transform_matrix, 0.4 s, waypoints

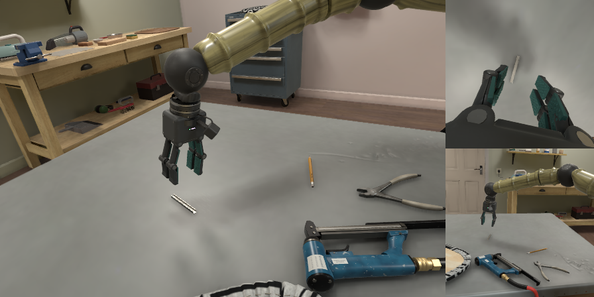R 1026 -394 124, 18 -6 -98, 86 49 12, 56. Camera 1031 198 481, -15 -87 -47, -97 22 -9
matrix: -0.472 0.864 0.177 1.026 0.871 0.488 -0.062 -0.394 -0.140 0.124 -0.982 0.124; gripper: 0.056

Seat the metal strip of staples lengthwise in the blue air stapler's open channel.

matrix: -0.472 0.864 0.176 1.027 0.871 0.488 -0.061 -0.395 -0.139 0.124 -0.982 0.114; gripper: 0.046
